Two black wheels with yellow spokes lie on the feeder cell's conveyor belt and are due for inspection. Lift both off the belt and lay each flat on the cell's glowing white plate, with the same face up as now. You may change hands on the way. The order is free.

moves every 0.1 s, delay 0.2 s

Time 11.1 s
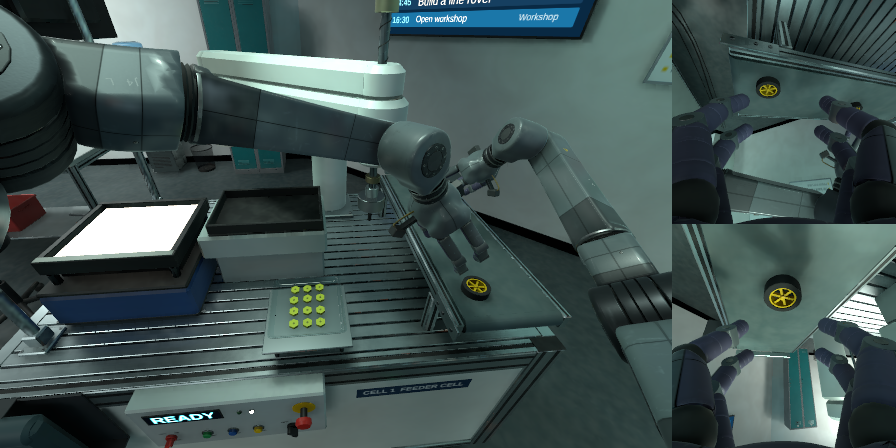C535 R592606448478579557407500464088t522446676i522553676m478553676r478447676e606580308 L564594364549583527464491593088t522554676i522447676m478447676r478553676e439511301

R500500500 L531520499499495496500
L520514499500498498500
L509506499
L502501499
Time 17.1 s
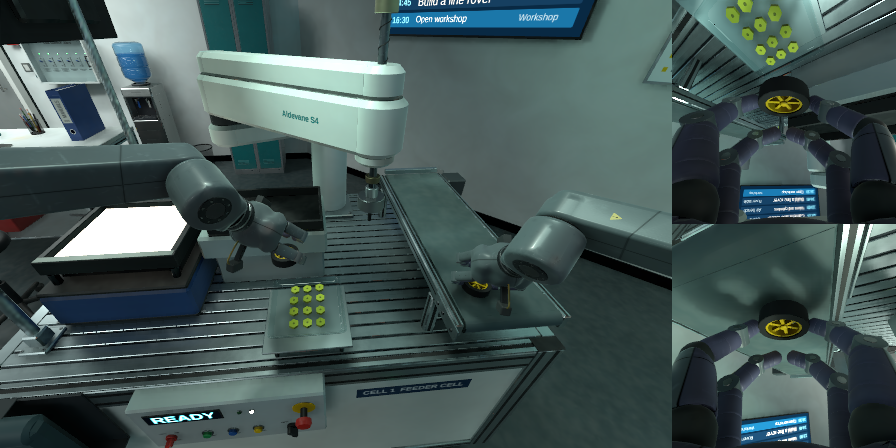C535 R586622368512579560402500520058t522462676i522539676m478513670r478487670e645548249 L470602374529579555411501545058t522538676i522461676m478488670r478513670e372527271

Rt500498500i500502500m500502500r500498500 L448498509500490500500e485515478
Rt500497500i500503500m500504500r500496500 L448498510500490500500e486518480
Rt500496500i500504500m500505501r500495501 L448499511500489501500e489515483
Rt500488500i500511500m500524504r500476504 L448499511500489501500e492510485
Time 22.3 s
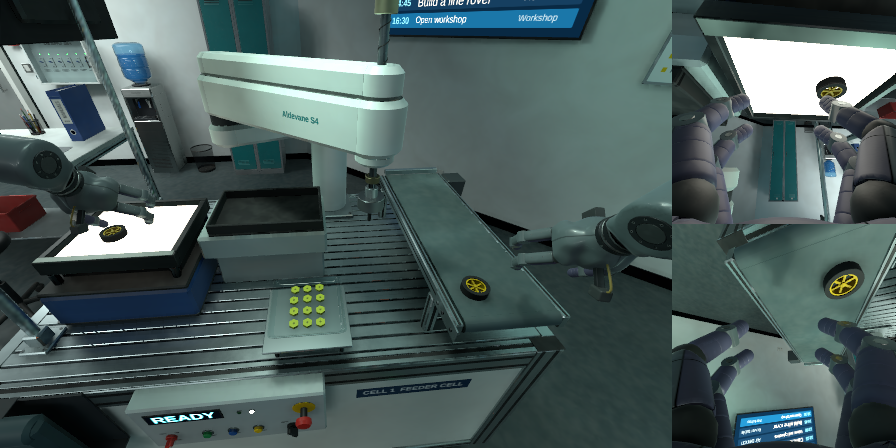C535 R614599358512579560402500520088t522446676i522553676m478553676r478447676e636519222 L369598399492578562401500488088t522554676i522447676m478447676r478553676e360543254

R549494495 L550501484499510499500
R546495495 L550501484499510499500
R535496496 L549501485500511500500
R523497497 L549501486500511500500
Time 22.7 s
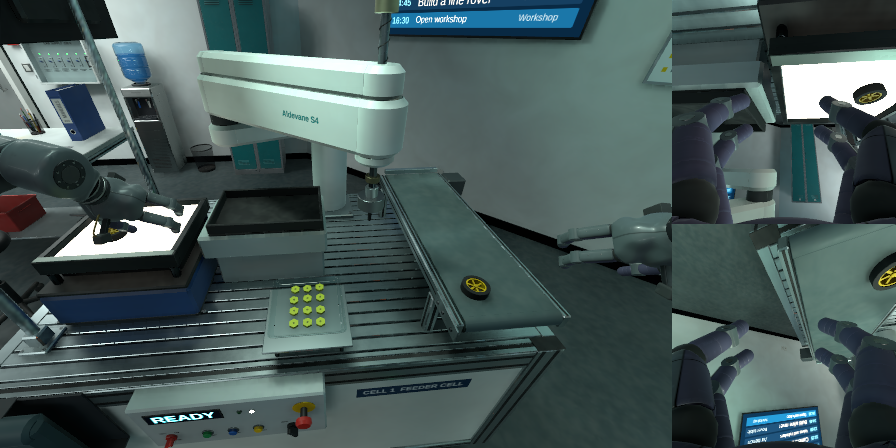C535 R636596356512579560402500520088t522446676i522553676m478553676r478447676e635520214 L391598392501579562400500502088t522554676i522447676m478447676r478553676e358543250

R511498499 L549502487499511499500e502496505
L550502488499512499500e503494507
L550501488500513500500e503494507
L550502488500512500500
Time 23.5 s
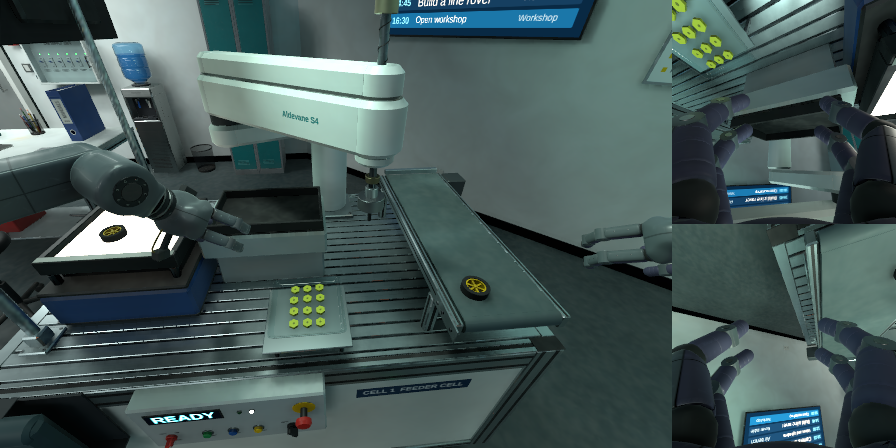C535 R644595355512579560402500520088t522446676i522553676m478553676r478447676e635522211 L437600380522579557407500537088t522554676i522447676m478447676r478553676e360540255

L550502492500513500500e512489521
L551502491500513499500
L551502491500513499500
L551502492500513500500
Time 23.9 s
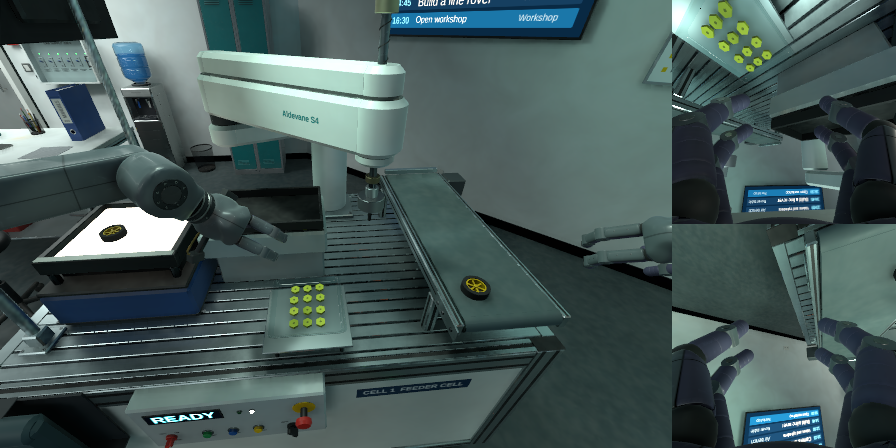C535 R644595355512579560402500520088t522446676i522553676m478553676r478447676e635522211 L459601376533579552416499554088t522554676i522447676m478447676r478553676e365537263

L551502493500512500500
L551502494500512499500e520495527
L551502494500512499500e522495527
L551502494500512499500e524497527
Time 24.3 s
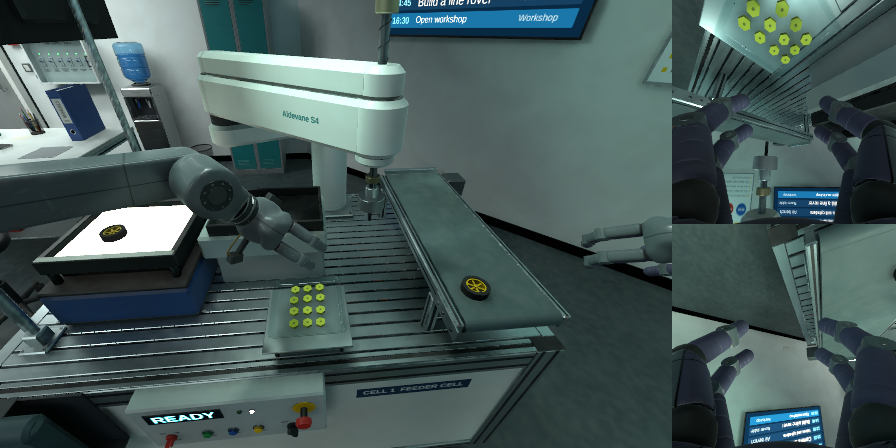C535 R644595355512579560402500520088t522446676i522553676m478553676r478447676e635522211 L483602372542579544428500569088t522554676i522447676m478447676r478553676e372535275

L551502494500512499500
R500500500 L551501495501511500500
L551502495501511500500
L551502495500511499500
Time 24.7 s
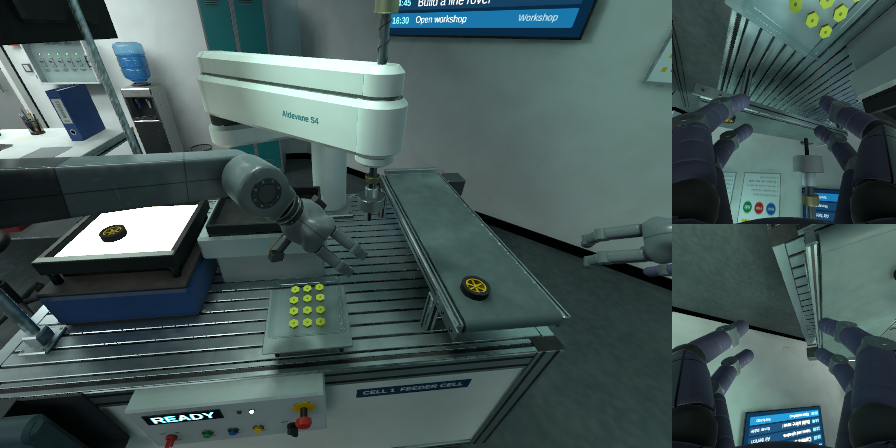C535 R644595355512579560402500520088t522446676i522553676m478553676r478447676e635522211 L506602369550579536441500581088t522554676i522447676m478447676r478553676e383533287

L551503495500510499500
L551502496501509499500
L552501497500509499500
L552502497500509500500
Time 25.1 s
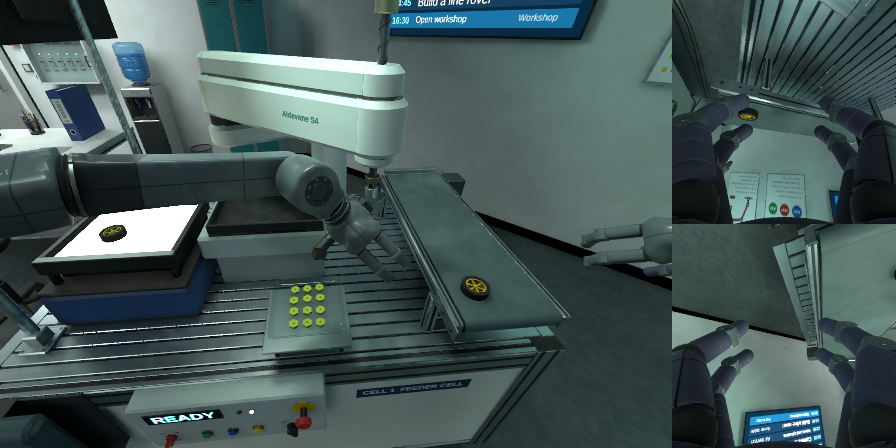C535 R644595355512579560402500520088t522446676i522553676m478553676r478447676e635522211 L529604367555579527455500589088t522554676i522447676m478447676r478553676e397535299

L552502497501508500500e541504517
L551502497501507499500e543504515
L551502498500506499500
L551502498500505500500
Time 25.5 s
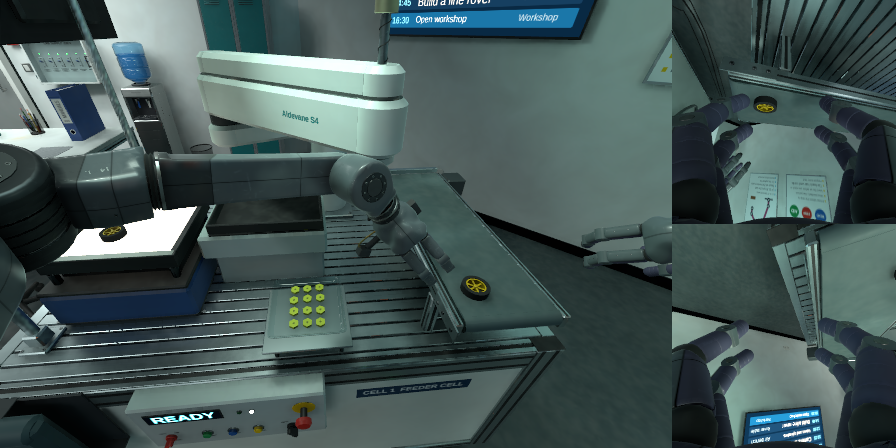C535 R644595355512579560402500520088t522446676i522553676m478553676r478447676e635522211 L552604365558579520468500595088t522554676i522447676m478447676r478553676e415538308

L550502499501504500500
L546502499501503499500
L536501499
L524500500
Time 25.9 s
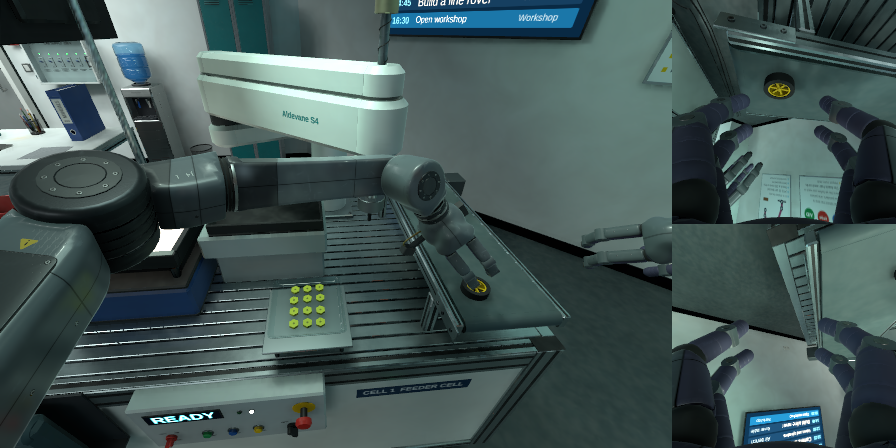C535 R644595355512579560402500520088t522446676i522553676m478553676r478447676e635522211 L575606365559579515475500597088t522554676i522447676m478447676r478553676e436542313

L510499501
hold
hold
L499500500
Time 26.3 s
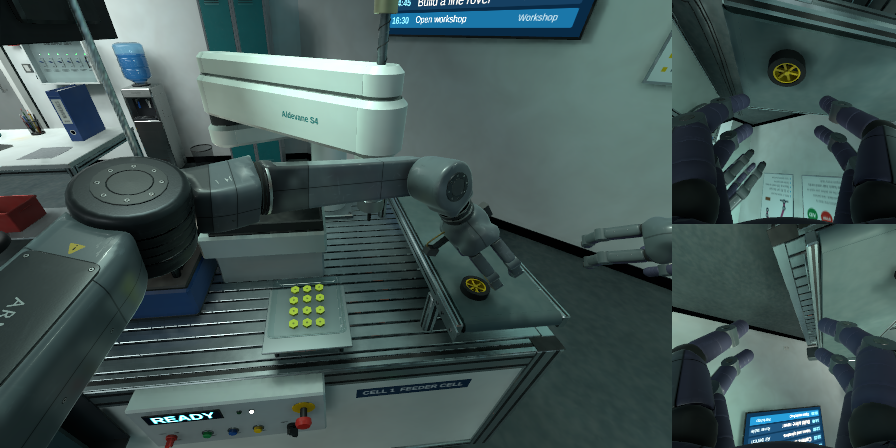C535 R644595355512579560402500520088t522446676i522553676m478553676r478447676e635522211 L584606364560579515476500597088t522554676i522447676m478447676r478553676e447544314

L501501500
L504507501
L506515502
L508524503
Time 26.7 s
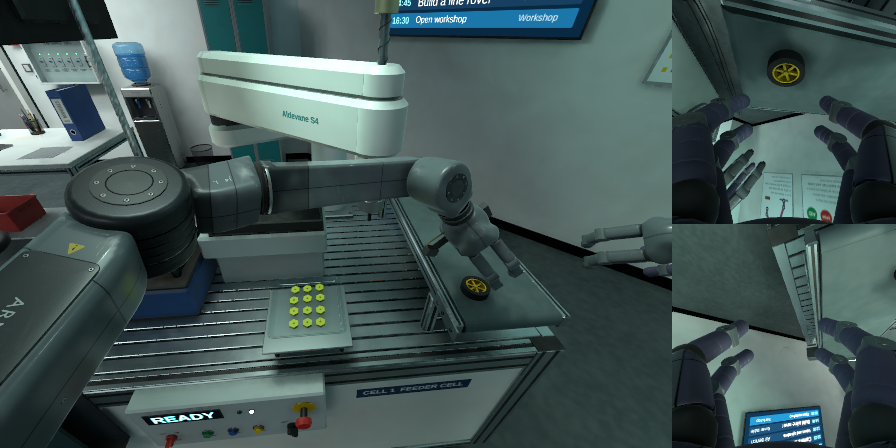C535 R644595355512579560402500520088t522446676i522553676m478553676r478447676e635522211 L584606365560579515476500597088t522554676i522447676m478447676r478553676e447544314

L508529503t500496500i500503500m500503500r500497500
L506526502i500506500m500506500r500494500
L503520501t500497500i500503500m500503500r500497500
L501515501t500495500i500507500m500507500r500493500
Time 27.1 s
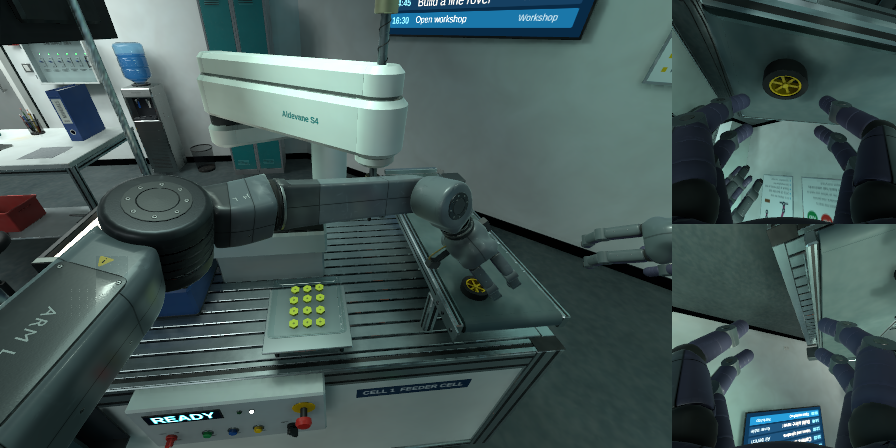C535 R644595355512579560402500520088t522446676i522553676m478553676r478447676e635522211 L587617366560579514476501597085t522552676i522448676m478448676r478552676e451549314

L500512500t500499500i500499500m500499500r500501500
L499506500m500499500r500501500
L499502500t500502500
hold
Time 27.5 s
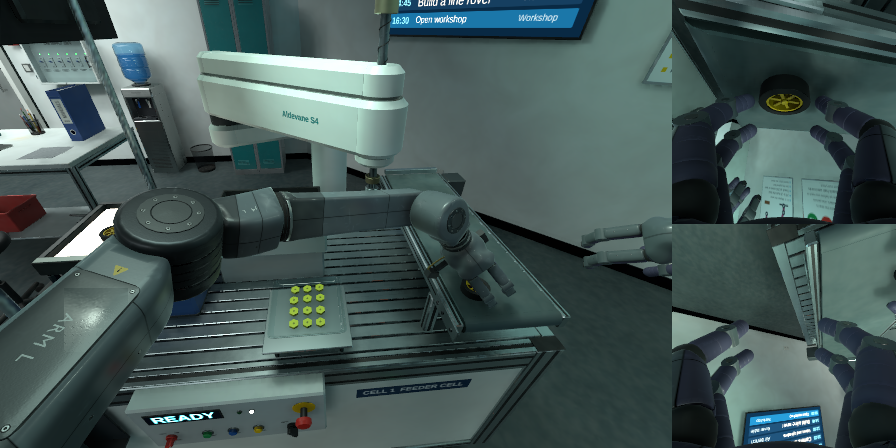C535 R644595355512579560402500520088t522446676i522553676m478553676r478447676e635522211 L588623366560579515476500597077t522548676i522453676m478452676r478548676e453554314

Lt500496500i500504500m500504500r500496500
Lt500488500i500512500m500512500r500488500
Lt500488500
Lt500488500i500512500m500512500r500488500
Lt500492500m500512500r500488500
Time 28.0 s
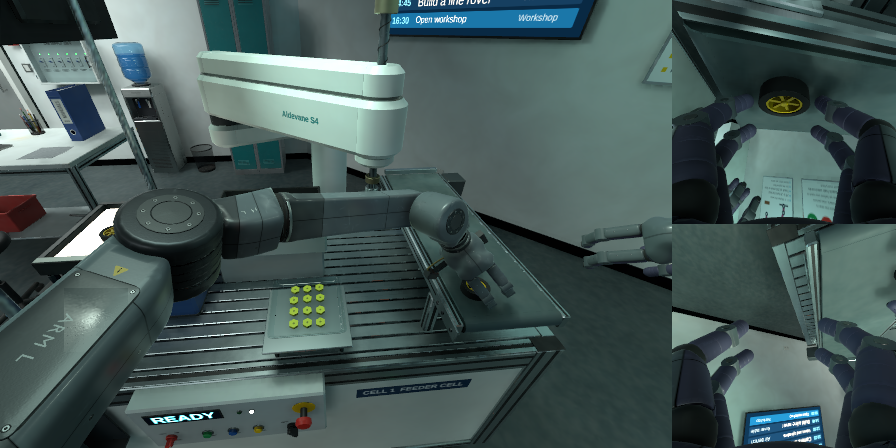C535 R644595355512579560402500520088t522446676i522553676m478553676r478447676e635522211 L588624366560579515476500597072t522545676i522454676m478454676r478546676e452554314

Lt500497499i500504499m500503499r500497499
Lt500492498i500514497m500509498r500491498
Lt500485496i500523494m500515495r500485495
L500499500t500483495i500526493m500518494r500482494
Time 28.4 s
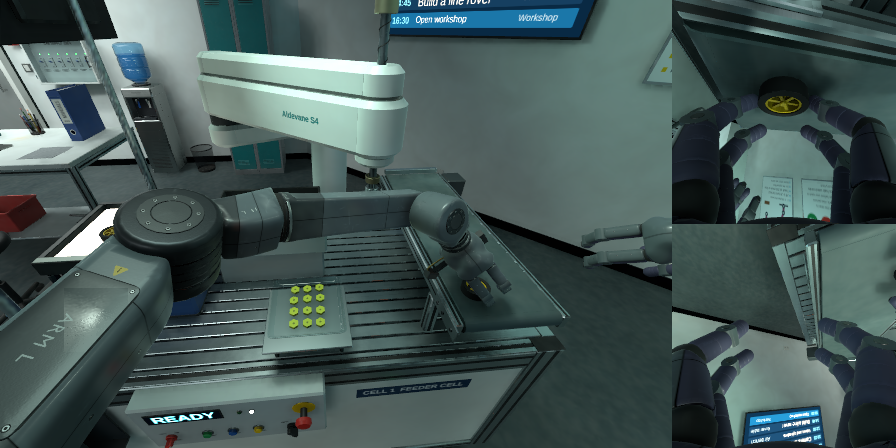C535 R644595355512579560402500520088t522446676i522553676m478553676r478447676e635522211 L588624366560579515476500597060t522538677i522459677m478468676r478533676e453554314

L500494500t500480495i500528493m500516495r500484495
L499488499t500480495m500509498r500491498
L497480499m500504500r500496500
L496475499
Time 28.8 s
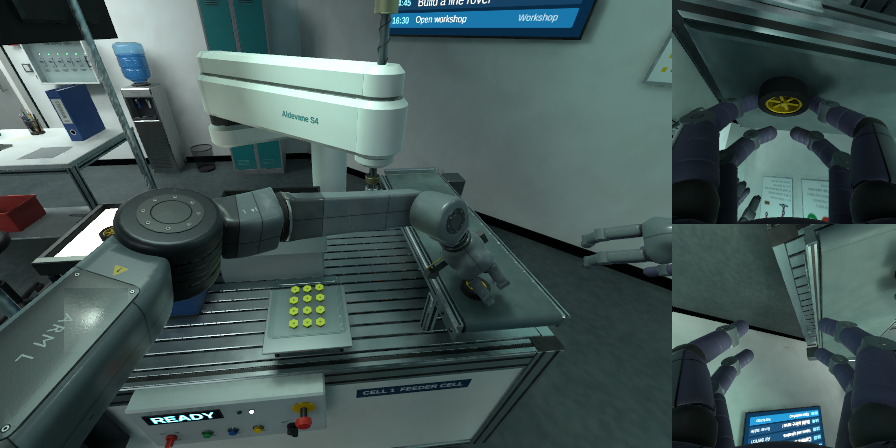C535 R644595355512579560402500520088t522446676i522553676m478553676r478447676e635522211 L588623366560579515476500597057t522537676i522461676m478484670r478516670e452553314

L494476499
L494482498
L496491499
hold
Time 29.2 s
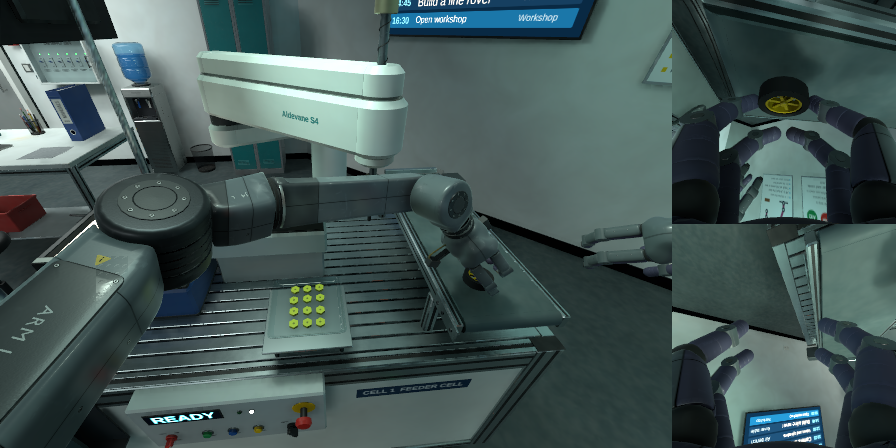C535 R644595355512579560402500520088t522446676i522553676m478553676r478447676e635522211 L586613366560579515475500597057t522537676i522461676m478488670r478513670e450548314

hold
L490498500
L477497500500499500500
L463495501500498500500
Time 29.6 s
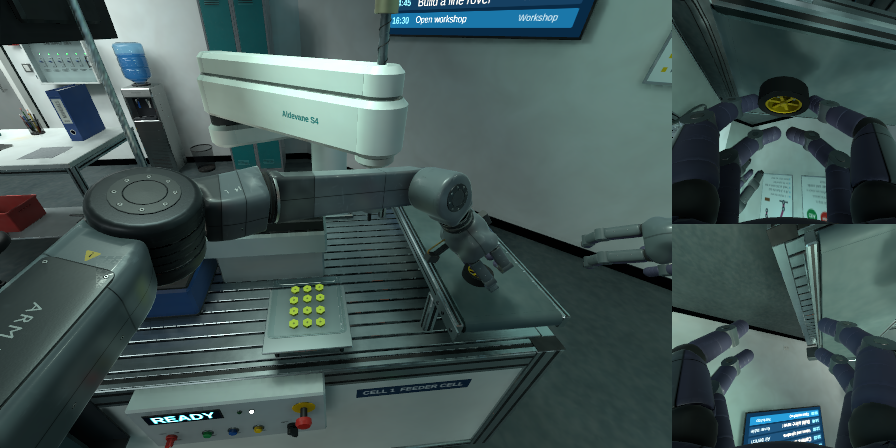C535 R644595355512579560402500520088t522446676i522553676m478553676r478447676e635522211 L585611365560579515476500597057t522537676i522461676m478488670r478512670e449547314

L453494500500497500500
L448494500500496500500
L447494500500496500500
L447494501499495501500e454488487
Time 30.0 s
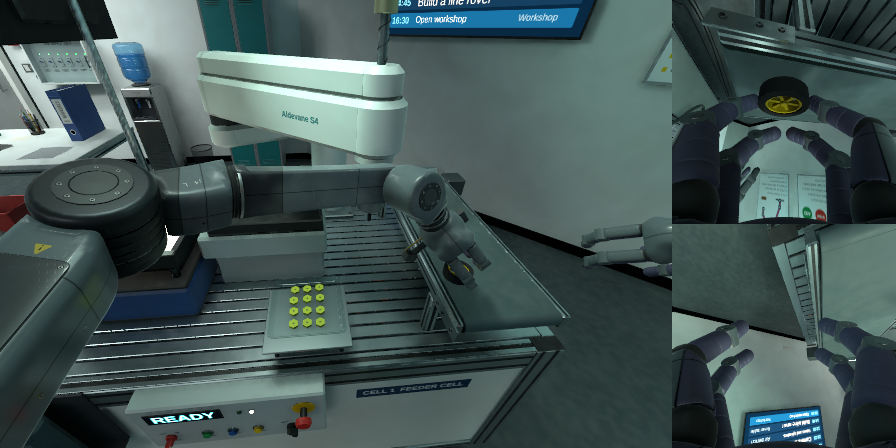C535 R644595355512579560402500520088t522446676i522553676m478553676r478447676e635522211 L571609366559579517472500596057t522537676i522461676m478488670r478512670e435544313

L446494501499495501500e456489485
L446495502499495501500e457492483
L446496502499494500500
L446496503499493500500
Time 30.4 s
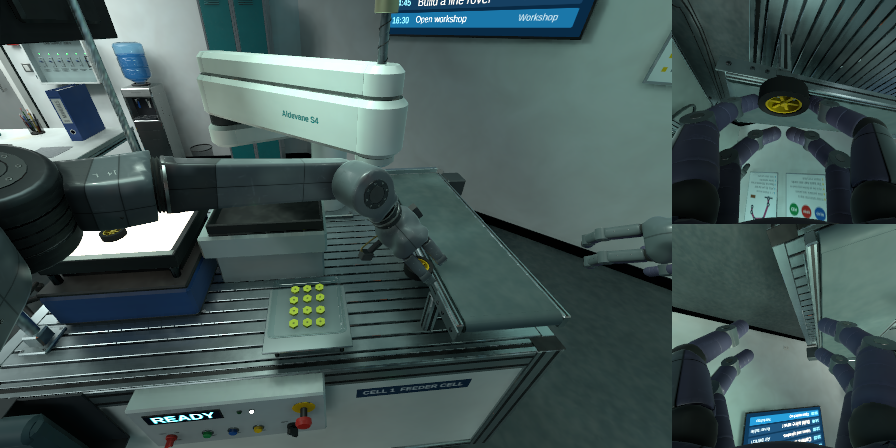C535 R644595355512579560402500520088t522446676i522553676m478553676r478447676e635522211 L547607366558579522465500594057t522537676i522461676m478488670r478512670e414539308

L446496503500493501500
L446496503500494501500
L447496504499493500500
L447496505499492500500
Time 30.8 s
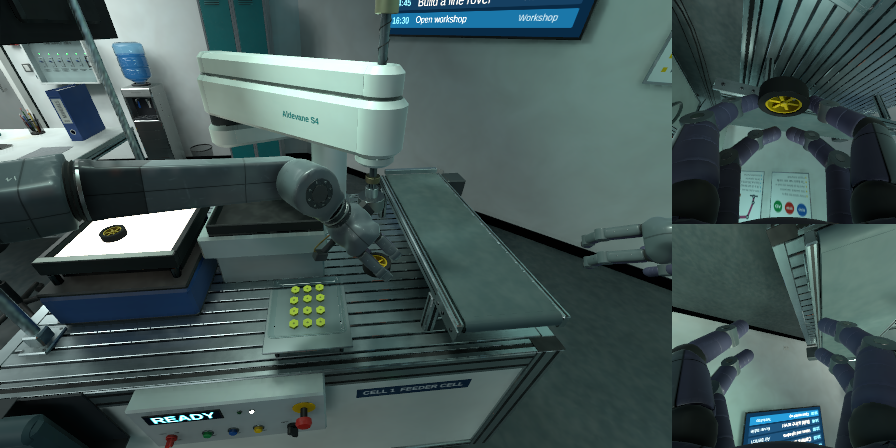C535 R644595355512579560402500520088t522446676i522553676m478553676r478447676e635522211 L524605368556578528456500590057t522537676i522461676m478488670r478512670e395537298

L446497505499492501500e471499472
L447497505499493501500e472501471
L448496506500493500500e474504471
L447498506500492501500
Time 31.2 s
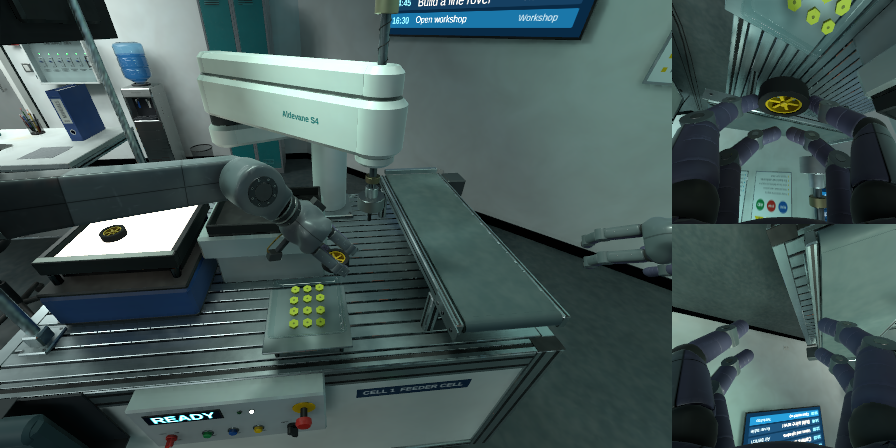C535 R644595355512579560402500520088t522446676i522553676m478553676r478447676e635522211 L500603370552579533446500584057t522537676i522461676m478488670r478512670e380538286

L447498507500491501500
L448498507500492500500
L448499508499492500500
L447499509499492501500
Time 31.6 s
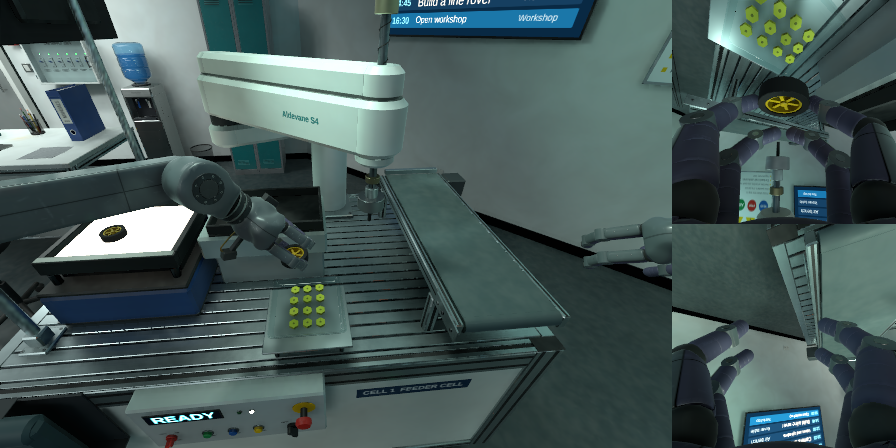C535 R644595355512579560402500520088t522446676i522553676m478553676r478447676e635522211 L477602373547579540436500577057t522537676i522461676m478488670r478512670e369540273

L447498509500492501500e488505476
L448498510500492500500e490504478
L449498511500492500500
L449498511500492500500
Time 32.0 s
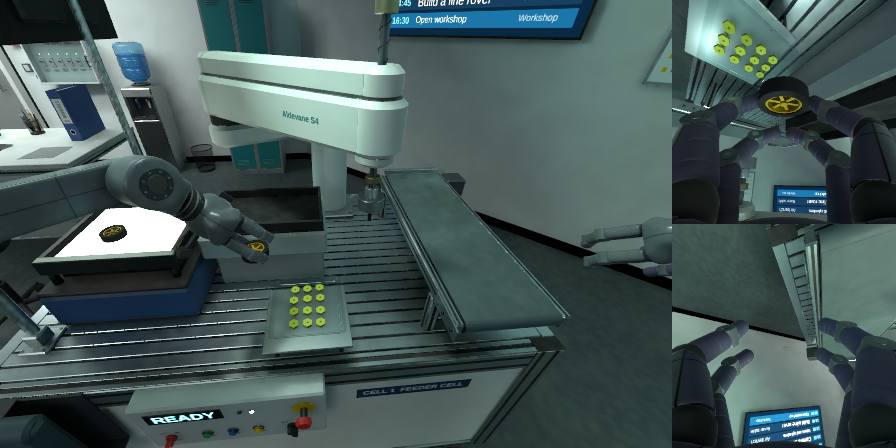C535 R644595355512579560402500520088t522446676i522553676m478553676r478447676e635522211 L453601376542579545427500569057t522537676i522461676m478488670r478512670e362544261

L448499512500492501500
L448498514500492501500
L449498515500493500500
L450499516500493500500
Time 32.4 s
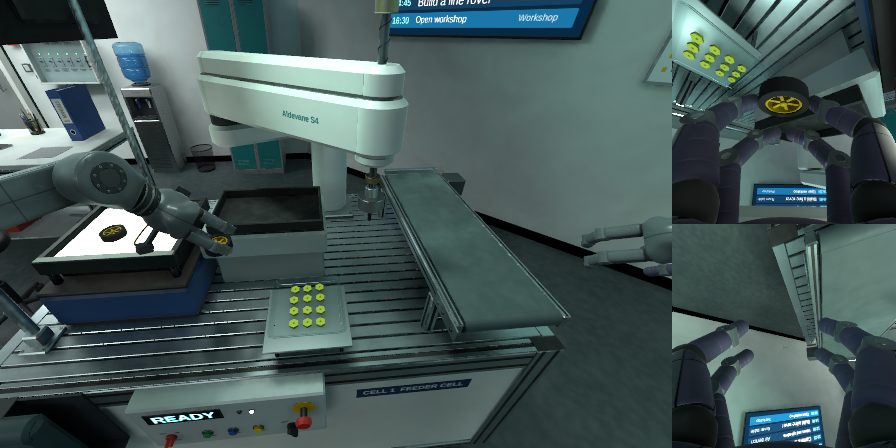C535 R644595355512579560402500520088t522446676i522553676m478553676r478447676e635522211 L430601382537579550419500559057t522537676i522461676m478488670r478512670e359547254

L451499518500493501500e500499500
L451498520500494501500e502495505
L452497522500494500500
L453499523500494500500
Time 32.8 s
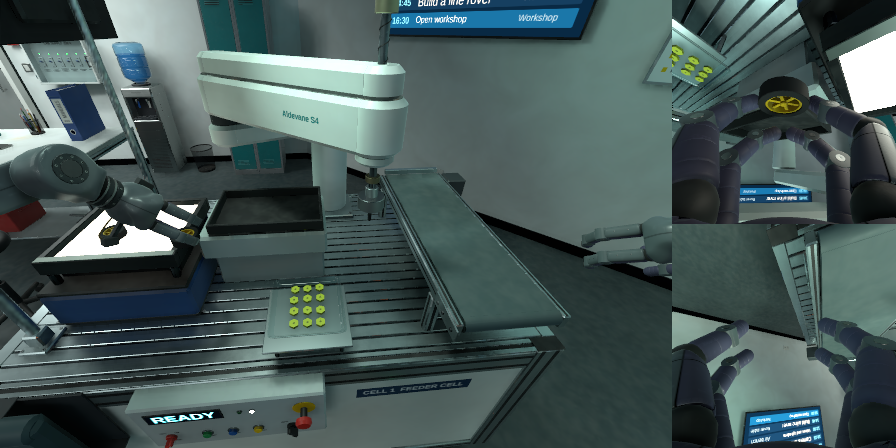C535 R644595355512579560402500520088t522446676i522553676m478553676r478447676e635522211 L407600389531579553414500551057t522537676i522461676m478488670r478512670e358549252

L453500524500495501500
L454502526501496501500
L456504527501496500500
L463509525500496500500
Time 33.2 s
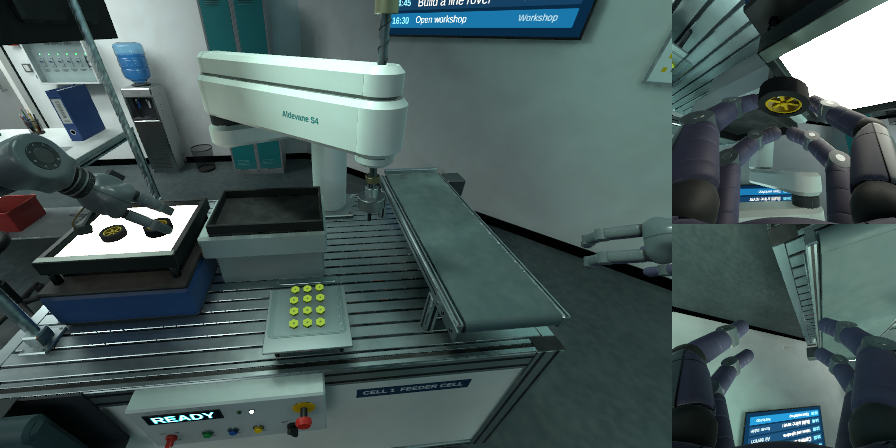C535 R644595355512579560402500520088t522446676i522553676m478553676r478447676e635522211 L386600399527579555410501544057t522537676i522461676m478488670r478512670e360548257

L474514523501497501500
L489524519501498501500
L500531513
L504529507
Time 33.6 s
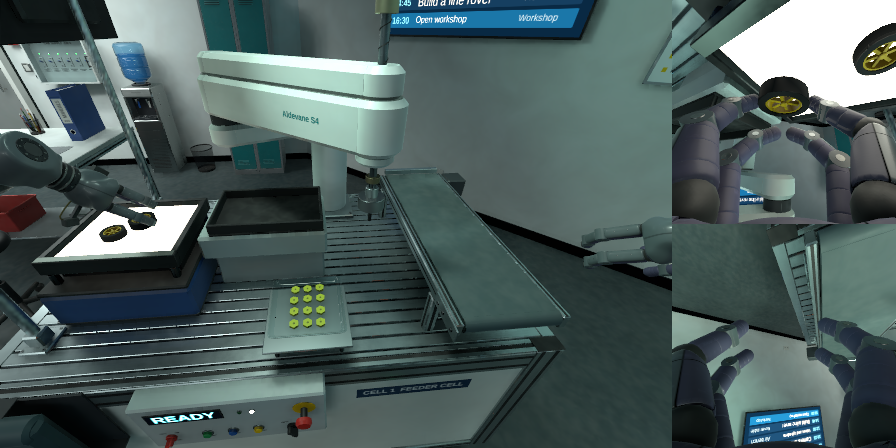C535 R644595355512579560402500520088t522446676i522553676m478553676r478447676e635522211 L370603410525579556408501540057t522537676i522461676m478488670r478512670e365550267

L502522503
L501516501
L500512500t500485497i500521496
L500506500t500495499i500507499
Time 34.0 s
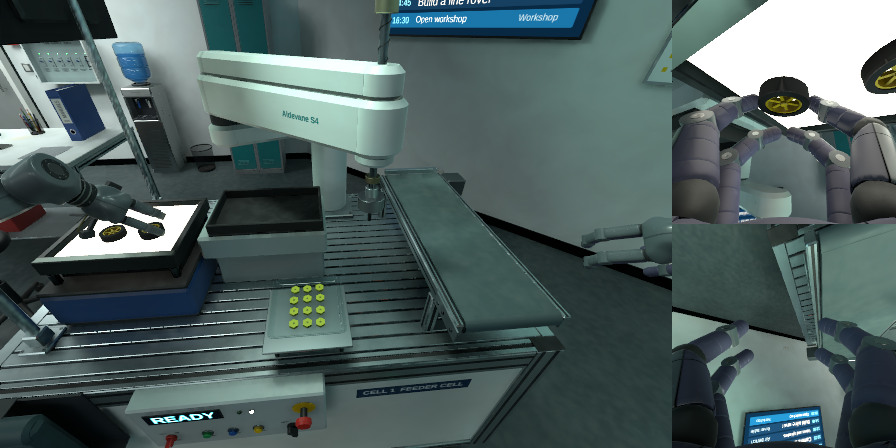C535 R644595355512579560402500520088t522446676i522553676m478553676r478447676e635522211 L370615414524579556408500539057t522537676i522461676m478488670r478512670e366554272

Lt500501500i500499500m500499500r500501500
Lt500502500i500498500m500498500r500502500
Lt500503500i500497500m500496500r500504500
Lt500504500i500496500m500495501r500505501
Lt500512500i500489500m500475504r500525504
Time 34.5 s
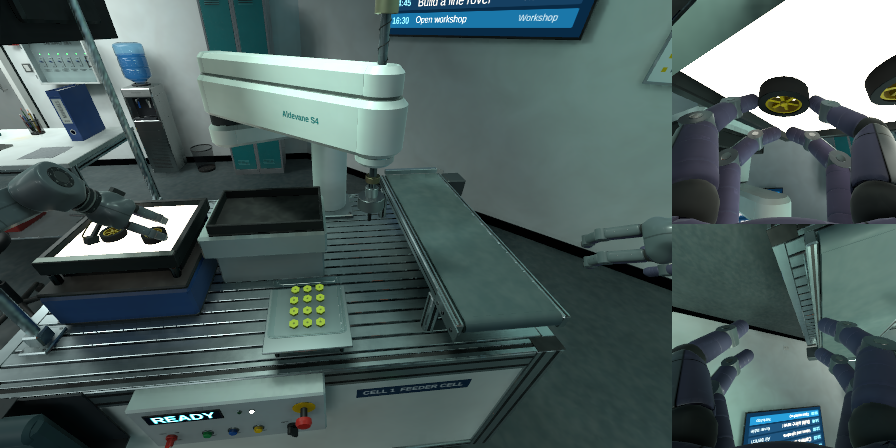C535 R644595355512579560402500520088t522446676i522553676m478553676r478447676e635522211 L370619414524579557408500539061t522539676i522459676m478487670r478513670e366556272

Lt500509500i500491500m500473505r500527505
Lt500503500i500496500m500475504r500525504
Li500503500m500486502r500514502
Lt500497500
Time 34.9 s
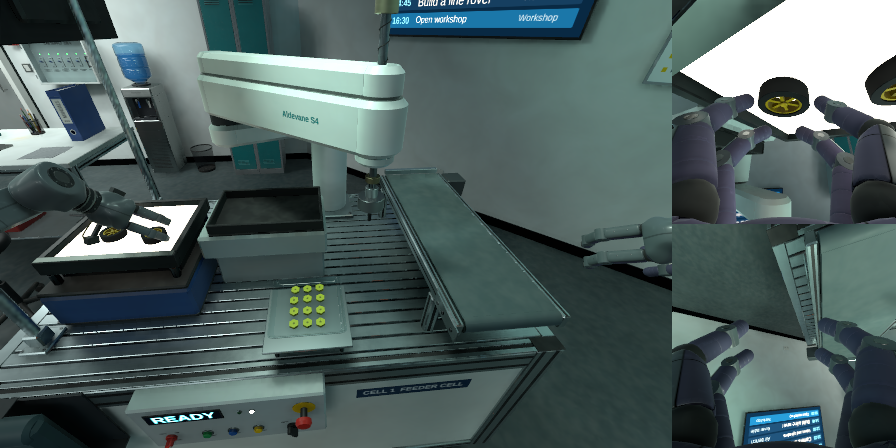C535 R644595355512579560402500520088t522446676i522553676m478553676r478447676e635522211 L370619414524579557408500539079t522549676i522451676m478468674r478532674e367556272

L500500500
Lm500498500r500502500
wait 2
L500490499t500507500i500493500m500492500r500508500
L499480497e498490495
